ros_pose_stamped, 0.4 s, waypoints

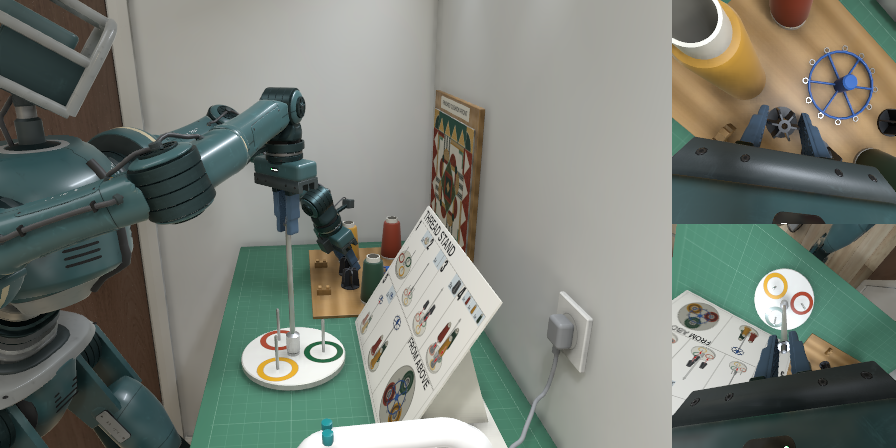R 388 147 278, 0 0 -100, -87 50 0, 15. L 428 548 35, 32 33 -89, 72 -69 0, 42. Base. Camera 656 -734 605, -19 92 -33, 98 20 -1
right_pose: {position: {x: 0.3884, y: 0.1474, z: 0.2778}, orientation: {x: 0.500, y: -0.866, z: 0.002, w: 0.000}}
right_gripper: {position: 0.0150}
left_pose: {position: {x: 0.4284, y: 0.5477, z: 0.0355}, orientation: {x: -0.893, y: -0.382, z: -0.217, w: 0.094}}
left_gripper: {position: 0.0422}
base: {forward: 0.0000, left: 0.0000, turn_left: 0.000}

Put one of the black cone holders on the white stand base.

right_pose: {position: {x: 0.3883, y: 0.1476, z: 0.2775}, orientation: {x: 0.366, y: -0.930, z: 0.002, w: 0.001}}
right_gripper: {position: 0.0080}
left_pose: {position: {x: 0.4284, y: 0.5479, z: 0.0350}, orientation: {x: -0.893, y: -0.382, z: -0.218, w: 0.093}}
left_gripper: {position: 0.0382}
base: {forward: -0.0005, left: -0.0003, turn_left: 0.000}
